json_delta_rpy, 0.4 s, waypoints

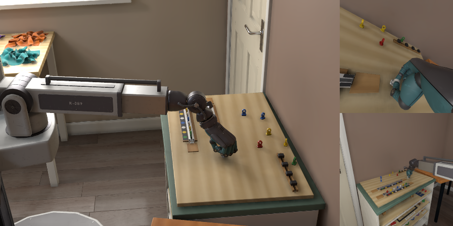R 706 -266 805, -5 5 -100, 73 -68 -7, 0, tips 18 40 103, 20 53 103, 6 34 83, -8 30 75, -17 31 66. Base. Camera 150 -1560 1793, 23 84 -50, 96 -29 -3

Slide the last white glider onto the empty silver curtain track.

{"arm": {"position": {"x": 0.8, "y": 4.8, "z": 28.4}, "rotation": {"roll": 0.0, "pitch": 0.0, "yaw": 0.4}, "thumb": {"thumb_x": 5.1, "thumb_y": 28.9, "thumb_z": -27.0}, "index": {"index_x": 7.1, "index_y": -25.1, "index_z": -28.0}, "middle": {"middle_x": 0.0, "middle_y": -2.2, "middle_z": -6.5}, "ring": {"ring_x": 0.1, "ring_y": -1.7, "ring_z": -6.2}, "little": {"little_x": 1.5, "little_y": -0.8, "little_z": -6.7}}}
